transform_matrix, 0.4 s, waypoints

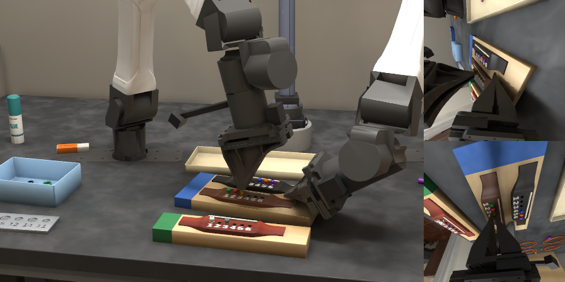R 303 -93 48, 9 25 -96, -94 35 0, 6. L 293 -15 26, -29 -78 -55, 19 52 -83, 0. Camera 1317 -111 477, -94 -2 -34, -2 100 -1
right matrix: -0.339 -0.936 0.091 0.303 -0.902 0.351 0.252 -0.093 -0.268 0.003 -0.963 0.048; gripper: 0.006
left matrix: -0.938 0.190 -0.290 0.293 0.347 0.519 -0.782 -0.015 0.002 -0.834 -0.552 0.026; gripper: 0.000

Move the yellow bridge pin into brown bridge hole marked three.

right matrix: -0.338 -0.936 0.092 0.302 -0.902 0.351 0.253 -0.093 -0.269 0.003 -0.963 0.041; gripper: 0.003
left matrix: -0.938 0.191 -0.290 0.293 0.347 0.519 -0.781 -0.015 0.002 -0.833 -0.553 0.026
